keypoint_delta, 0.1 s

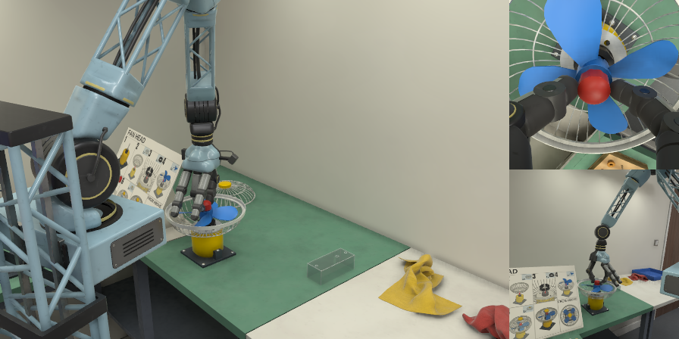R -153 634 1445, 0 100 0, -36 0 -93, 29, tips 0 -27 177, 30 124 157, 0 25 179, -30 124 157. Base. Camera 807, -1 35 94, 100 2 0

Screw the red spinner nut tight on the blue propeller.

R499500499498501483504501519t500518493i500494505m500474489r500493506
